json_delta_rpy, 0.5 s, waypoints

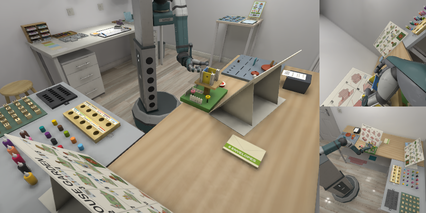R 22 -728 977, 52 -85 12, -85 -53 -4, 34, tips 15 13 110, 15 81 110, 6 45 65. Base. Camera -473 -1398 1357, 26 74 -62, 94 -35 -2

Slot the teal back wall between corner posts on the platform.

{"arm": {"position": {"x": -4.2, "y": 7.4, "z": 8.7}, "rotation": {"roll": 0.0, "pitch": 0.0, "yaw": -0.5}, "grip": 0.35, "thumb": {"thumb_x": -0.6, "thumb_y": -0.1, "thumb_z": -0.6}, "index": {"index_x": 0.4, "index_y": -0.1, "index_z": -0.7}, "middle": {"middle_x": 0.0, "middle_y": 0.0, "middle_z": 6.0}}}
